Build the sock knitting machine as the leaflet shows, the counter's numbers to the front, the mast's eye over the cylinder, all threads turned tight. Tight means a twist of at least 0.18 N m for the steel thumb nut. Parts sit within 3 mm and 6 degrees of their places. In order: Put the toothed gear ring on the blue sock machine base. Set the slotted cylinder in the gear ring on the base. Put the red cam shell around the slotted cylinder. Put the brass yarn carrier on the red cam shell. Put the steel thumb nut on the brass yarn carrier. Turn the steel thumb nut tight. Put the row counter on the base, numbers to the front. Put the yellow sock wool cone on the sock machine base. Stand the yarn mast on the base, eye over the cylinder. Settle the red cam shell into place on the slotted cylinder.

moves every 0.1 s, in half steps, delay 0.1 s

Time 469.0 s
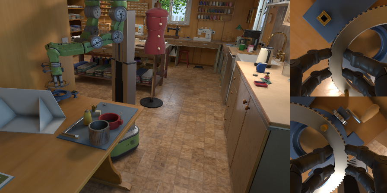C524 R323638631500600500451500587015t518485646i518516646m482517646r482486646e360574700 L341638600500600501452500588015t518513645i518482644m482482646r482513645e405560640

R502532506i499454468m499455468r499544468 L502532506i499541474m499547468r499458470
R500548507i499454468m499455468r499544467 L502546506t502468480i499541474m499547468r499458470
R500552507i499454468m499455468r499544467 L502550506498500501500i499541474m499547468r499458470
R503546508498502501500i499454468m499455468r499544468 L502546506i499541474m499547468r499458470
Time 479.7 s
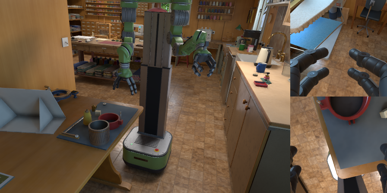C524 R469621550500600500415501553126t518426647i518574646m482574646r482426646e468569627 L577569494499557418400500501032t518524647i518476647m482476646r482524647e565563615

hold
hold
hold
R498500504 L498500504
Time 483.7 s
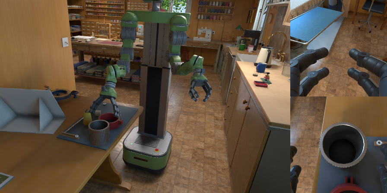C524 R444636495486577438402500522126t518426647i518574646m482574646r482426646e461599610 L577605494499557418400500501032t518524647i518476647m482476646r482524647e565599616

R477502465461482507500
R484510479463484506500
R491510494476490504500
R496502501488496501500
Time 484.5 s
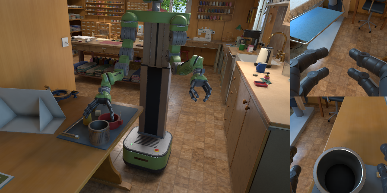C524 R440636487492558419400500509126t518426647i518574646m482574646r482426646e458605614 L577605494499557418400500501032t518524647i518476647m482476646r482524647e565599616

Rt500498499i500502499m500501499r500498499
Rt500491495i500509496m500509496r500491496
Rt500482489i500519490m500519490r500481490
Rt500478484i500524485m500524485r500476485
Rt500482485i500520486m500520486r500480486
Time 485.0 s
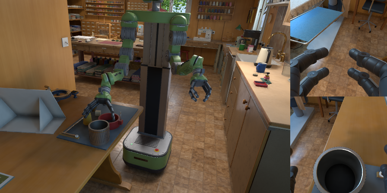C524 R440636487492558419400500509126t518417642i518583643m482583642r482417643e458605614 L577605494499557418400500501032t518524647i518476647m482476646r482524647e565599616

hold
hold
hold
hold
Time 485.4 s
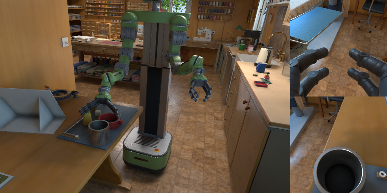C524 R440636487492558419400500509126t518400627i518602629m482602629r482398629e458605614 L577605494499557418400500501032t518524647i518476647m482476646r482524647e565599616

R499502503t500506505i500494504m500494504r500506504
R499506503t500511510i500487508m500488508r500512508
R498510501t500512510m500488508r500512507
R498508501498498501500t500512509i500489506m500489507r500510506
R499508503t500506504i500491506m500491505r500509505
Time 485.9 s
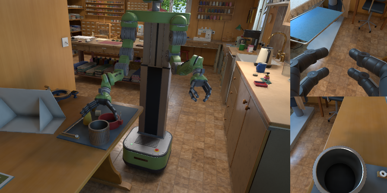C524 R440638487492558419400500509126t518409636i518592635m482593635r482408635e458605614 L577605494499557418400500501032t518524647i518476647m482476646r482524647e565599616

R499510503t500505503i500495504m500493504r500506504
R499510503i500496503r500505503
R499508503t500506503i500491504m500489505r500510505
R499510503500498500500t501500500i500499501m500499501r500501501
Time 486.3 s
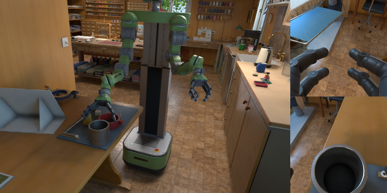C524 R440640487493557418400500509126t518417641i518584641m482584641r482416640e457605614 L577605494499557418400500501032t518524647i518476647m482476646r482524647e565599616

R498514501t500503501i500491504m500493503r500507503
R498530501t500498499i500503498m500504498r500496498
R501548502i500503499r500497499
R499552503
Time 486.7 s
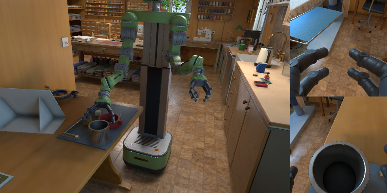C524 R440644486494557418400500508126t518419642i518578644m482578643r482421643e457606614 L577605494499557418400500501032t518524647i518476647m482476646r482524647e565599616

R499542503i500502499
R499530503m500501500
R501522504
R501510504
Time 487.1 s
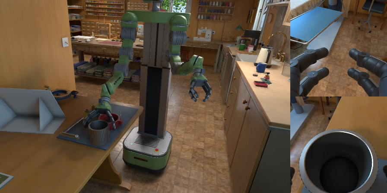C524 R440653486494557418400500508126t518417641i518583642m482583641r482417642e457606613 L577605494499557418400500501032t518524647i518476647m482476646r482524647e565599616

hold
hold
Rt500502502i500498502m500497502r500504503
Rt500504503i500496503m500495503r500506504
Rt500504503i500495503m500495503r500507504
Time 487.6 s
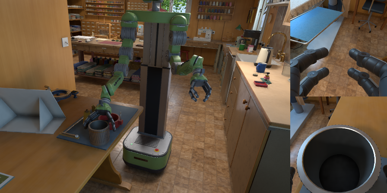C524 R440655487494557418400500508126t518418642i518582642m482582642r482418643e457606613 L577605494499557418400500501032t518524647i518476647m482476646r482524647e565599616

Rt500504503i500493504m500495503r500509503
Rt500504502i500494503m500495503r500508502
Ri500494502m500495502
Rt500504501i500494501m500495501r500505500
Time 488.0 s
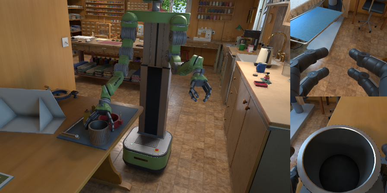C524 R440655487494557418400500508126t518424646i518575646m482576646r482429647e457606613 L577605494499557418400500501032t518524647i518476647m482476646r482524647e565599616

Rt500503501i500495500m500495500r500504500
Rt500504501i500495500m500495500r500504500
Rt500504500i500496500m500495500r500504500
Rt500505500i500495500m500495500r500504500
Rt500504500i500496500m500495500r500504500
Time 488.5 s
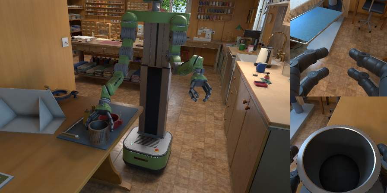C524 R440655487494557418400500508121t518430647i518566647m482567647r482435647e457606613 L577605494499557418400500501032t518524647i518476647m482476646r482524647e565599616

Rt500504500i500496500m500495500r500504500
Rt500504500i500496500m500495500r500504500
Rt500504500i500501500m500499500r500499500
Rt500504500i500501500m500501500
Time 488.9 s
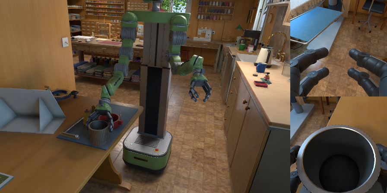C524 R440655487494557418400500508112t518436647i518563647m482563646r482438647e457606613 L577605494499557418400500501032t518524647i518476647m482476646r482524647e565599616

Rt500504500
Rt500506501i500489502m500487502r500512502
Rt500522502i500464501m500463501r500536501
Rt500538499i500442494m500442493r500556493
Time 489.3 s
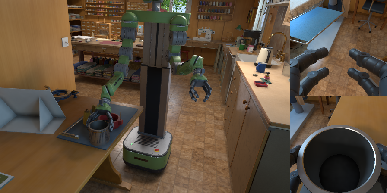C524 R440655487493557418400500508108t518439647i518562647m482562647r482439647e457606613 L577605494499557418400500501032t518524647i518476647m482476646r482524647e565599616

Rt500543497i500438490m500437489r500562489
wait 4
R498484501 L494498499
R499468503500502500500e501504502 L491500497500502500500
R496440505498510501500e507508507
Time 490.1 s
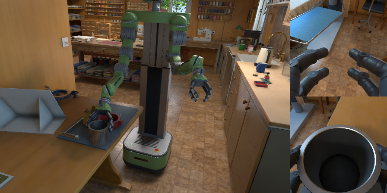C524 R440655487494558419400500508105t518440647i518561647m482561647r482441647e457606613 L577605494499557418400500501032t518524647i518476647m482476646r482524647e565599615

R493414512497518499500
R482396531497526499500
R470398549498530501500
R457412565498530501500
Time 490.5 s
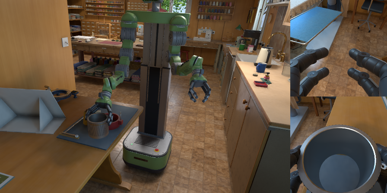C524 R438642489485558420402500519105t518440647i518561647m482561647r482441647e459608617 L576606493498557418400500502032t518524647i518476647m482476646r482524647e565599615

R448426573498530501500
R439442582498528501500 L498498501
R437452585498526501500
R436462588500526500500
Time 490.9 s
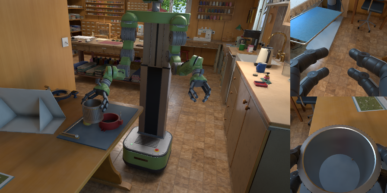C524 R428628504469558424408500538105t518440647i518561647m482561647r482441647e460611625 L576606493498557418400500502032t518524647i518476647m482476646r482524647e565599615

R435466589498524501500
R433472590498522501500
R433478590498522501500
R433482590500522500500
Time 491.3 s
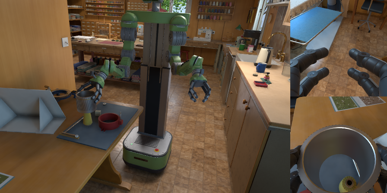C524 R414623522457558430415500552105t518440647i518561647m482561647r482441647e459615635 L576606493498557418400500502032t518524647i518476647m482476646r482524647e565599615

R430486590501522502500
R430490590499520503500
R430492590499520503500
R431494592500520500500
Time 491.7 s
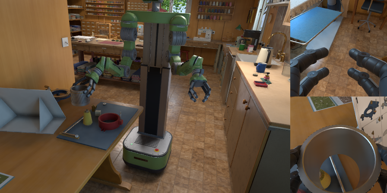C524 R400621539448558437423500564105t518440647i518561647m482561647r482441647e458617645 L576606493498557418400500502032t518524647i518476647m482476646r482524647e565599615

R433494590500520500500
R432498589499520503500e498514530 Le501498497
R431502587499520503500
R432504589501520502500
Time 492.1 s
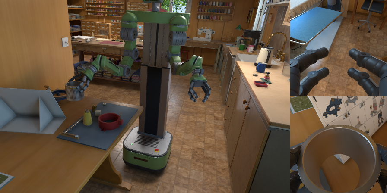C524 R386622558440557445432500574105t518440647i518561647m482561647r482441647e458620653 L576605493498557418400500502032t518524647i518476647m482476646r482524647e565599615

R431502587500522500500
R431506587500522500500
R431508587499520503500
R432510586499522503500
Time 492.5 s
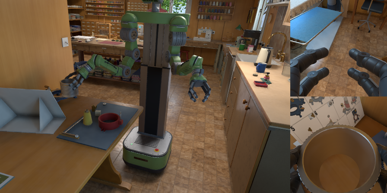C524 R371624575433558454444500583105t518440647i518561647m482561647r482441647e457621658 L576606493498557418400500502032t518524647i518476647m482476646r482524647e565599615

R432512586501522502500
R431512584501524502500
R431514584500524500500
R433516583500526500500
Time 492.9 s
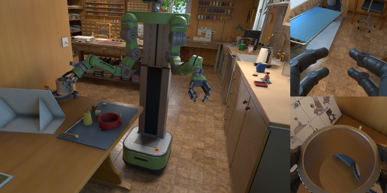C524 R356627593426558464456500590105t518440647i518561647m482561647r482441647e456622660 L576606493498557418400500502032t518524647i518476647m482476646r482524647e565599615

R433520580501528502500
R436520577499532503500
R441522570499534503500
R456522553500536500500
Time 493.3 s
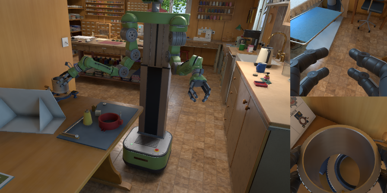C524 R341633609421558479475500597105t518440647i518561647m482561647r482441647e453622660 L576606493498557418400500502032t518524647i518476647m482476646r482524647e565599615

R472518533500536500500
R488506515501524502500
hold
hold
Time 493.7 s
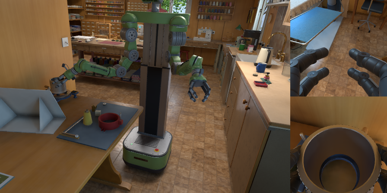C524 R333638618418558497497500600105t518440647i518561647m482561647r482441647e449621658 L575605493498557418400500502032t518524647i518476647m482476646r482524647e565599615

hold
hold
hold
hold
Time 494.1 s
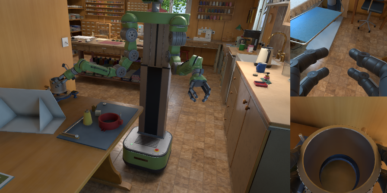C524 R334637618418558498497499600105t518440647i518561647m482561647r482441647e449621658 L576605493498557418400500502032t518524647i518476647m482476646r482524647e565599615

R506494498 L507500500
hold
R506492501
hold
hold
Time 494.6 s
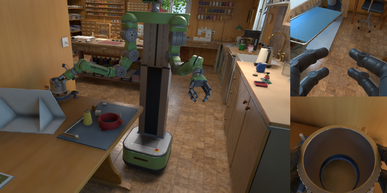C524 R334637617418558498497499600105t518440647i518561647m482561647r482441647e449621658 L576606493498557418400500502032t518524647i518476647m482476646r482524647e565599614

R501506502
R500516500
R501518502
R503510501
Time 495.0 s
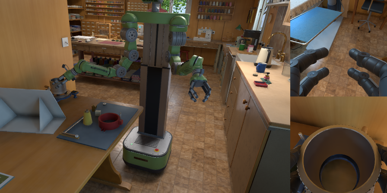C524 R334639617418558498497499600105t518440647i518561647m482561647r482441647e449622658 L576606493498557418400500502032t518524647i518476647m482476646r482524647e565599614

R504506502
R504506499
R504506502
R504508502
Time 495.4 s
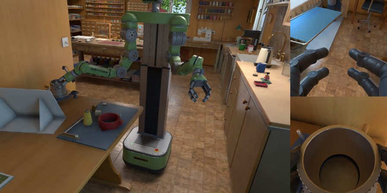C524 R334642617418557498497499600105t518440647i518561647m482561647r482441647e449622658 L576606493498557418400500502032t518524647i518476647m482476646r482524647e565599614

R502506503
R503506501
R503500501
R504500502499500498500
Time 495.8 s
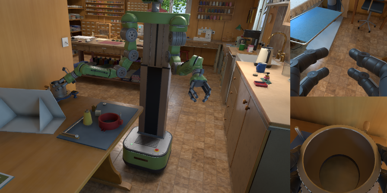C524 R333644617418557498497499600105t518440647i518561647m482561647r482441647e449622658 L576606493498557418400500502032t518524647i518476647m482476646r482524647e565599614

hold
hold
R503496501
hold
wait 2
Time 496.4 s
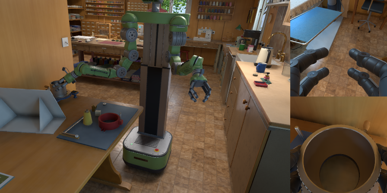C524 R333644617419558498497500600105t518440647i518561647m482561647r482441647e449622658 L576606493498557418400500502032t518524647i518476647m482476646r482524647e565599614

R501498502t500536499i500446494m500445493r500553493
Rt500515501i500477501m500476501r500523501
Rt500499500i500500501m500500501r500499500
Rt500499500i500501500m500501500
Rt500499500i500501500m500501500r500498500
Rt500499500i500501500m500501500r500498500
Rt500496500i500503500m500503500r500496500
Rt500488500i500511500m500510500r500490500
Rt500488498i500515496m500514497r500485497
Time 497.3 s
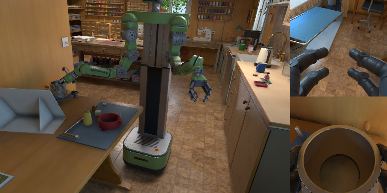C524 R333644617419558498497500600113t519436647i518565647m482565647r482436647e449622658 L576606493498557418400500502032t518524647i518476647m482476646r482524647e565599614

Rt500490497i500510497m500510497r500489497
Rt500495498i500503498m500504498
hold
hold
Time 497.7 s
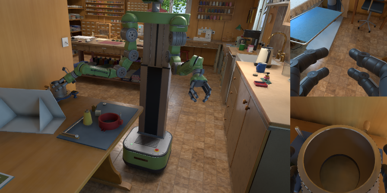C524 R333644617419558498497500600126t519423644i518578644m482577644r482423644e449622658 L576606493498557418400500502032t518524647i518476647m482476646r482524647e565599614

hold
R501498502i500501500m500501500
R501488502
R501474502
R503456501
R503444501
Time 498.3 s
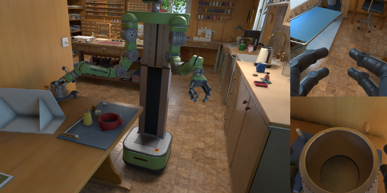C524 R333642617419558498497500600126t519422644i518578644m482578644r482422644e449622658 L576606493498557418400500502032t518524647i518476647m482476646r482524647e565599614

R501442502
R499450503
R499468503
R500484500
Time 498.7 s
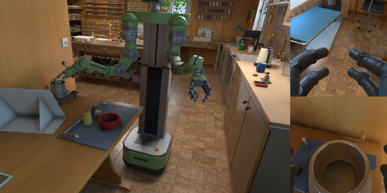C524 R334632617419558498497500600126t519422644i518578644m482578644r482422644e447620657 L576606493498557418400500502032t518524647i518476647m482476646r482524647e565599614

hold
R501498502
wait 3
R499500503
hold
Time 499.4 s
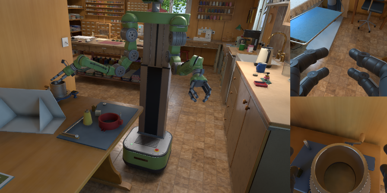C524 R334630617419558498497500600126t519422644i518578644m482578644r482422644e446619657 L576606493498557418400500502032t518524647i518476647m482476646r482524647e565599614

hold
R502500503
hold
R503496498501492497500t500496498i500504498m500504498r500496498 L501500504
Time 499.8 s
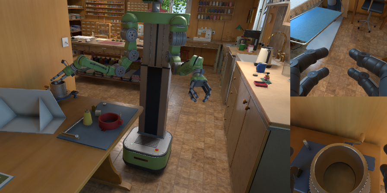C524 R334630617419558498497500600126t519422644i518578644m482578644r482422644e446620657 L576606493498557418400500502032t518524647i518476647m482476646r482524647e565599614

R509488484501474487500t500491494i500508494m500508494r500491494 L499506506499500498500
R521482467503456479500m500508495 L496508505
R536482442505448475500 L498506504
R547488423506450477500
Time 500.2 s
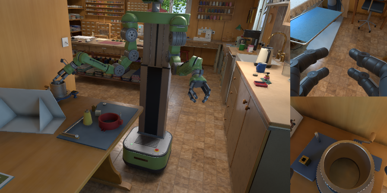C524 R337628612427566483477499597126t519414639i518585639m482585640r482415639e445618657 L576607493498557418400500502032t518524647i518476647m482476646r482524647e565600615

R555490413507456478500
R559494412508460480500i500501500
R562496413508462483500
R566498415509464484500
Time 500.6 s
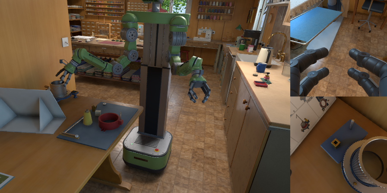C524 R348627594444576467449499586126t519413638i518587638m482587639r482413638e441614653 L576607493498557418400500502032t518524647i518476647m482476646r482524647e565600615

R568500418508468487500
R571502419508470487500
R572502421508470487500
R574502424509470489500 L501500502
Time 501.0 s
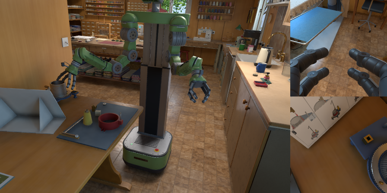C524 R362628577459583462431499572126t519413638i518587638m482587639r482413638e440610647 L576607493498557418400500502032t518524647i518476647m482476646r482524647e565600616

R577504427509470489500
R580504430511472491500e503488464
R583506433511472491500e506488462
R585508436512472492500e508486461
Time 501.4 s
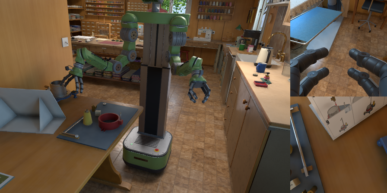C524 R379629562473588461418499557126t519413638i518587638m482587639r482413638e441607640 L576607493498557418400500502032t518524647i518476647m482476646r482524647e565600616

R586506438512472492500e509484460
R588510441512472492500
R590510445512472492500
R590510447513470494500
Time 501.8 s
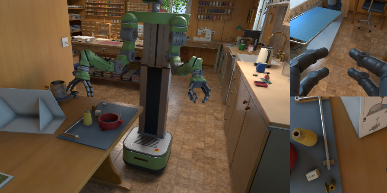C524 R397631549485592465408499539126t519413638i518587638m482587639r482413638e443604632 L576607493498557418400500502032t518524647i518476647m482476646r482524647e565600616

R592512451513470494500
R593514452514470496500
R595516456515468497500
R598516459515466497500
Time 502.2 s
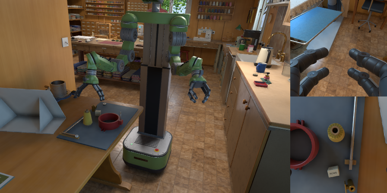C524 R416634539494596473402499519126t519413638i518587638m482587639r482413638e447600624 L576607493498557418400500502032t518524647i518476647m482476646r482524647e565600616

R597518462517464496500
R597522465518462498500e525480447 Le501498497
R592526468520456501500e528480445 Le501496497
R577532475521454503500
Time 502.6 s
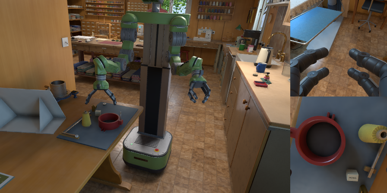C524 R437639531501599485400499492126t519413638i518587638m482587639r482413638e453596615 L576607493498557418400500502032t518524647i518476647m482476646r482524647e565600616

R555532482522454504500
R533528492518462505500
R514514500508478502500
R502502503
